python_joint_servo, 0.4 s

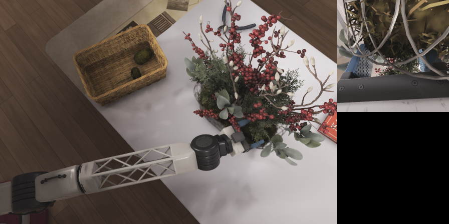R joints 30 85 -10 13 51 15 -51, 1325 -699 178, 94 -30 -15, 30 95 0, 75. Camera 974 -724 1124, 18 28 -94, 75 -66 -5
arm.servo_j([0.518, 1.481, -0.167, 0.233, 0.882, 0.269, -0.898])
arm.gripper.move(0.075)

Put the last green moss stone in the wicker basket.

arm.servo_j([0.533, 1.650, -0.427, 0.309, 1.366, 0.284, -1.348])
arm.gripper.move(0.064)
